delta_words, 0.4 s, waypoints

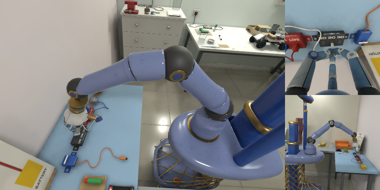R -273 564 306, -30 95 -10, -50 -24 -83, 0, tips 0 -5 145, 7 6 146, -7 4 145. Base. Camera 635, 4 72 69, 100 -6 0

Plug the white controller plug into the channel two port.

R left 3 down 6t500513491i494489494m502498499 B501500500
